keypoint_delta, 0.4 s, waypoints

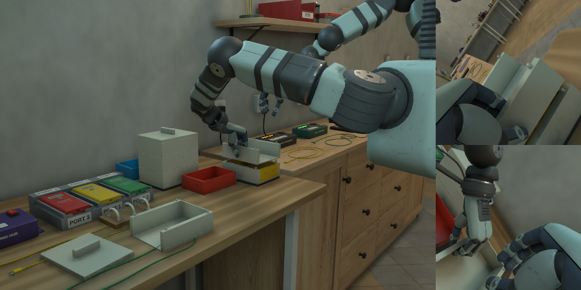R 155 173 1193, -12 99 9, -83 -15 53, 19, tips 13 23 104, 18 55 105, 3 55 105, -10 55 102. L 67 305 1203, 14 98 11, -82 18 -54, 6, tips 13 -29 104, 17 -48 106, 4 -46 105, -11 -43 103. Base. Camera 399, 0 23 97, 100 0 0

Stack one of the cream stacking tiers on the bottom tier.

R500500500504501497497499502t500499500i500500500m500500499r500500500 L502511500502499503493501497t498489497i499508497m500503499r500503498 B500500500
